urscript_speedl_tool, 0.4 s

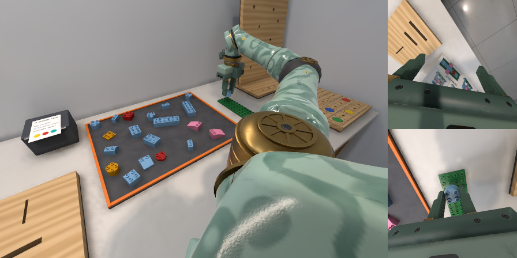R 152 331 664, 1 100 0, 83 0 55, 30. L -346 152 -95, -1 100 1, -29 0 -96, 110. Base. Head -73 39. Camera 388, 0 64 77, 100 0 0

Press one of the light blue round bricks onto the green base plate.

speedl(in_tool([0.003, 0.008, 0.011, -0.01, 0.01, 0.01]), a=5) # right
rq_move(255) # right
speedl(in_tool([0.000, 0.000, 0.000, 0.00, 0.00, 0.00]), a=5) # left
rq_move(0) # left
set_base([0.000, 0.000, 0.000])
set_head([0.00, 0.00])
